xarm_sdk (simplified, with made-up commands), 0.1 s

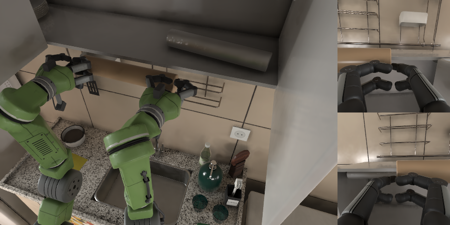R 606 -77 1767, 99 -6 -15, 6 100 0, 0, tips 0 1 146, 18 11 109, -18 11 109, -18 -11 109. L 613 224 1766, 99 7 -15, -7 100 0, 0, tips 0 -1 146, 18 -11 108, -18 -11 108, -18 11 108. Camera 136 -211 2155, 66 22 -72, 32 -95 0
right.set_servo_cartesian([606.0, -76.7, 1767.1, -178.1, 81.6, 178.6])
right.set_gripper_position(0)
right.move_thumb(0.0, 0.7, 146.2)
right.move_index(18.4, 11.4, 108.5)
right.move_middle(-18.4, 10.7, 108.7)
right.move_ring(-18.4, -10.7, 108.7)
left.set_servo_cartesian([613.1, 223.6, 1766.1, 179.3, 81.4, -176.5])
left.set_gripper_position(0)
left.move_thumb(0.1, -0.8, 146.3)
left.move_index(18.4, -11.2, 108.1)
left.move_middle(-18.4, -11.0, 108.3)
left.move_ring(-18.4, 11.0, 108.4)

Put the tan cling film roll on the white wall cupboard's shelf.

right.set_servo_cartesian([609.3, -54.2, 1809.6, -179.4, 81.5, 177.8])
right.move_thumb(0.0, 5.1, 144.1)
right.move_index(18.4, 11.3, 108.6)
right.move_middle(-18.4, 11.1, 109.3)
right.move_ring(-18.4, -11.1, 109.3)
left.set_servo_cartesian([619.1, 243.1, 1809.4, 179.7, 81.2, -175.8])
left.move_thumb(0.2, -5.2, 144.6)
left.move_index(18.4, -11.0, 108.0)
left.move_middle(-18.4, -10.6, 108.6)
left.move_ring(-18.4, 10.7, 108.7)
